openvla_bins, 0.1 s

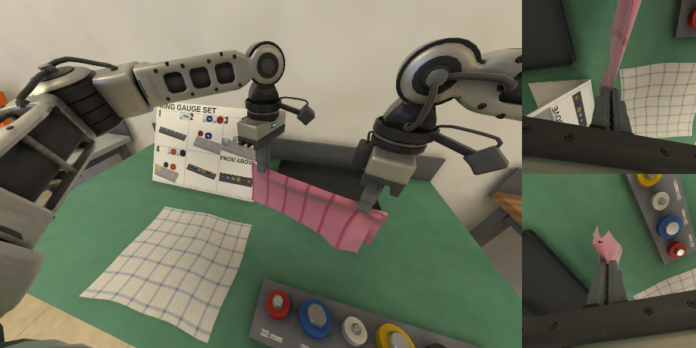R 190 55 318, 0 81 59, -56 49 -67, 2. L 5 -18 418, 0 81 59, -56 49 -67, 2. Base. Camera 430, 0 -80 -59

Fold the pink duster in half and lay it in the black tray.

128 128 128 128 128 128 3 128 128 128 128 128 128 0 127 128 128
